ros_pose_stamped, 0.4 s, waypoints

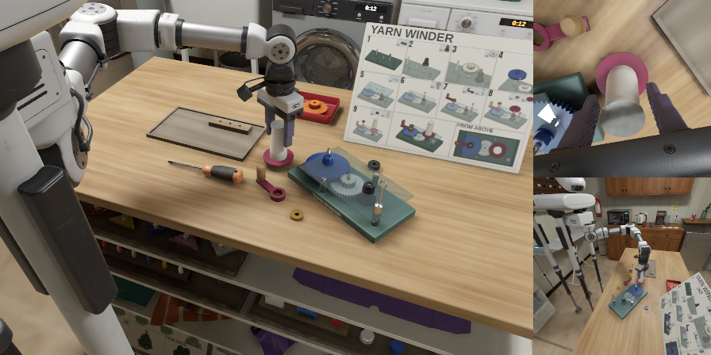R 720 -160 901, 0 1 -100, 51 86 1, 54. Base. Camera -60 -451 1470, 71 29 -64, 37 -93 -1
pose: {position: {x: 0.7201, y: -0.1599, z: 0.9007}, orientation: {x: -0.265, y: -0.964, z: -0.003, w: 0.001}}
gripper: {position: 0.0545}
base: {forward: 0.0000, left: 0.0000, turn_left: 0.000}

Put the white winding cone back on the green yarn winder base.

pose: {position: {x: 0.7196, y: -0.1598, z: 0.8968}, orientation: {x: -0.264, y: -0.964, z: -0.003, w: 0.001}}
gripper: {position: 0.0305}
base: {forward: -0.0001, left: -0.0001, turn_left: 0.000}
